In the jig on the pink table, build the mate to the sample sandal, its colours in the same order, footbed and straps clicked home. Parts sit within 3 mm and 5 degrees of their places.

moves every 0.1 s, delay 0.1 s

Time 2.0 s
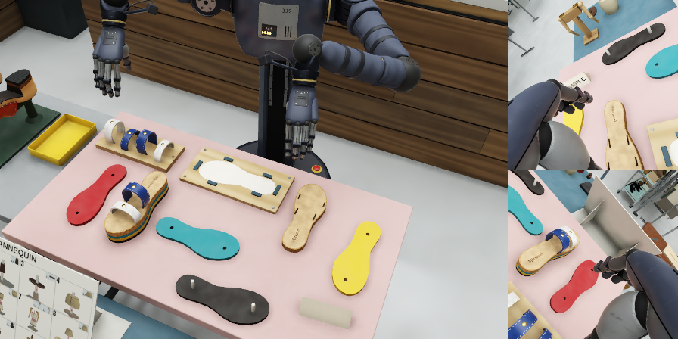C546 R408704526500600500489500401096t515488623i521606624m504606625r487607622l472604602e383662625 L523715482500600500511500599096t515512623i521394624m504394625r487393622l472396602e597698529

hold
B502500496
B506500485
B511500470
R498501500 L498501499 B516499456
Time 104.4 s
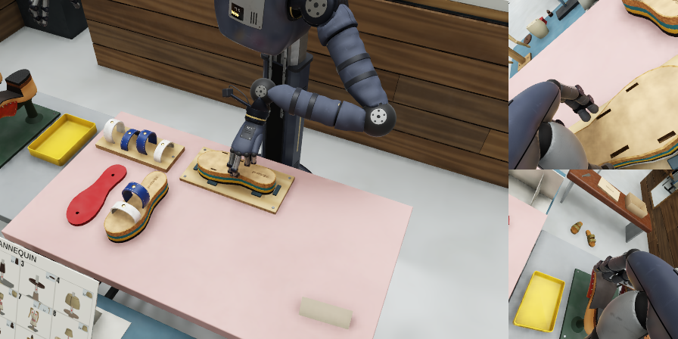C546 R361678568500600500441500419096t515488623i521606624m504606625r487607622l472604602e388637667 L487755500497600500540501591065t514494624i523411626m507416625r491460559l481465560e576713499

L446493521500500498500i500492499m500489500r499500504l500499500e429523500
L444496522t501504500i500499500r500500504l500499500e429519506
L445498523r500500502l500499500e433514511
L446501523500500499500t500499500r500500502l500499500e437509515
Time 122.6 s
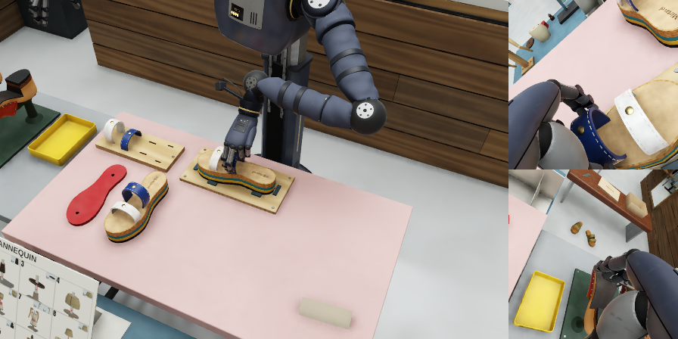C546 R360679568500600500441500419096t515488623i521606624m504606625r487607622l472604602e388637667 L485752500500600499540501592065t515493624i523413625m506413625r491460559l480465560e568699487

L500492501t500503500i500496500m500496500l501500500
L501483499500500500500t501511499i500488500m500488500r500500503l500498500
L503470494t501516499i500484499m500483500r500500504e502483494
L505460488t500512500m500487501r500501504e507475493
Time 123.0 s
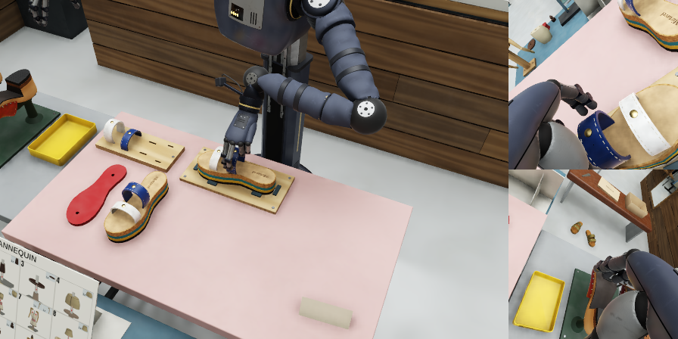C546 R360679568500600500441500419096t515488623i521606624m504606625r487607622l472604602e388637667 L486747500500600499540501592082t515501624i523403626m506404625r491460560l480464560e568698486

L510459476t500505500i500497500m500496500r500500502l500499500e520469496
L515463465i500502501m500502500r500500502l500499500
L518469458l500499500
L519474457r499500502l500499500
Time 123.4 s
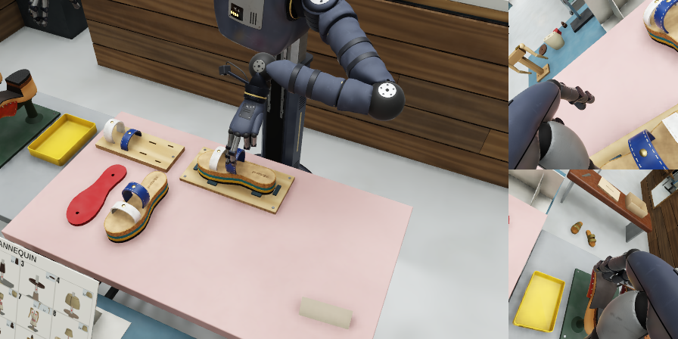C546 R360679568500600500441500419096t515488623i521606624m504606625r487607622l472604602e388637667 L491730488500600499540501592096t515509624i523397625m506397625r491460563l479463560e576686485

L517480462l500499500
L513485469r500500502
L509490478t500499500
L506494486l500499499
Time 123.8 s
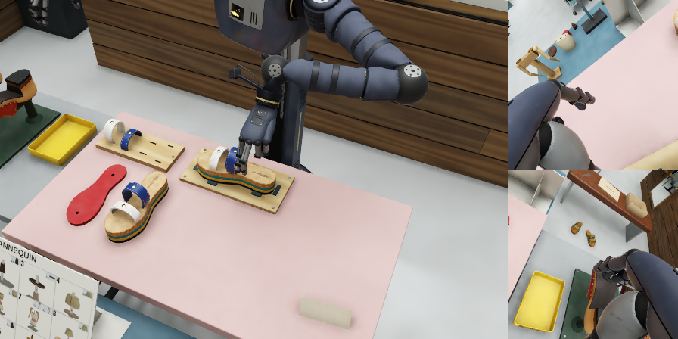C546 R360679568500600500441500419096t515488623i521606624m504606625r487607622l472604602e388637667 L498722473500600500540500592096t515509624i523397625m506397625r490460566l479462560e588677490

L503498494
hold
L500500500
hold
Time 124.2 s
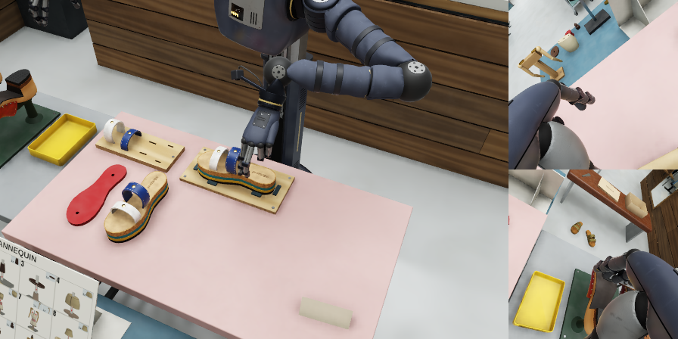C546 R360679568500600500441500419096t515488623i521606624m504606625r487607622l472604602e388637667 L499721470500600499540501592096t515508624i523397625m506397625r490460566l479461559e590676491

hold
hold
hold
hold
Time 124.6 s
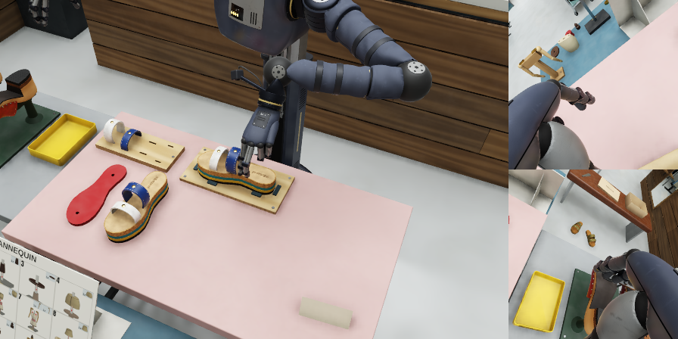C546 R360679568500600500441500419096t515488623i521606624m504606625r487607622l472604602e388637667 L499721470500600499540501592096t515508624i523397625m506397625r490460566l479461559e590676491

hold
hold
hold
hold
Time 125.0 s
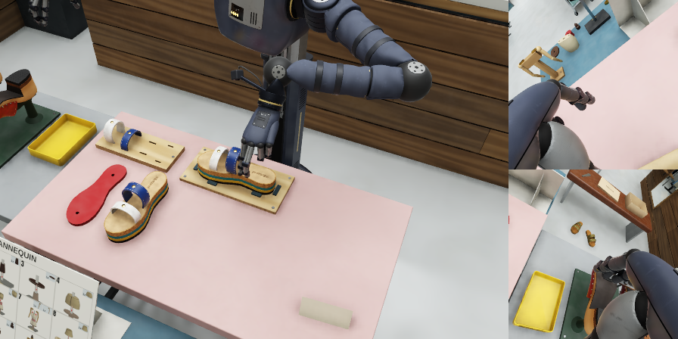C546 R360679568500600500441500419096t515488623i521606624m504606625r487607622l472604602e388637667 L499721470500600499540501592096t515508624i523397625m506397625r490460566l479461559e590676491

done
